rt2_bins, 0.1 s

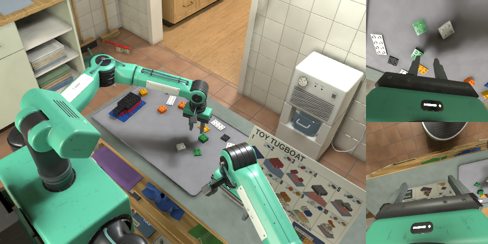R 405 -277 255, 0 0 -100, 0 100 0, 110. L 672 112 72, 0 0 -100, -40 92 0, 37. Base. Camera -74 -566 1158, 49 50 -72, 72 -69 1

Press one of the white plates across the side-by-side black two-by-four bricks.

0 128 128 128 128 128 128 0 136 110 127 129 129 132 170 128 128 128
